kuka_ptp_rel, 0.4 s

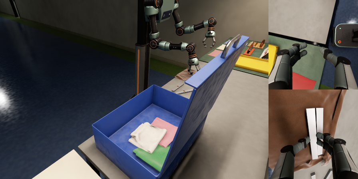R joints 5 -2 93 -5 -79 14, 521 -241 844, 32 -5 -95, 92 -23 32, 15, tips 0 -16 145, 12 15 146, -12 16 146. L joints 19 8 98 31 -107 8, 528 191 978, 12 -38 -92, -99 1 -14, 34, tips 0 26 145, 12 -25 146, -12 -25 147. Torso joints 824. Base. Camera 700 -1547 1458, -44 72 -54, 86 52 0

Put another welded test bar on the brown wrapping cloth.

R: PTP_REL {A1 -0.01, A2 -0.05, A3 -0.11, A4 -0.05, A5 0.09, A6 0.01}
R: GRIP(19.3)
R: SET_thumb({thumb_x 0.0, thumb_y -27.1, thumb_z 11.0})
R: SET_index({index_x 0.0, index_y 22.4, index_z 8.0})
R: SET_middle({middle_x 0.0, middle_y 23.1, middle_z 8.1})
L: PTP_REL {A1 0.05, A2 -0.02, A3 -0.09, A4 -0.03, A5 0.01, A6 -0.02}
L: GRIP(34.2)
